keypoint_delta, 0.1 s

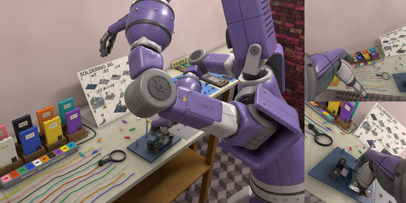R 51 834 1042, 0 100 0, -76 0 65, 0, tips 17 35 107, 19 55 108, 7 43 71, -10 41 62. L -79 336 834, 0 100 0, 94 0 -34, 96, tips 15 12 123, 21 -106 124, 4 -106 125, -13 -107 122. Base. Camera 877, 1 52 85, 100 -3 0

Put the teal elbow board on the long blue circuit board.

R500502501503500497496500503t500502499i500499499m500500501r500500500 L500500500
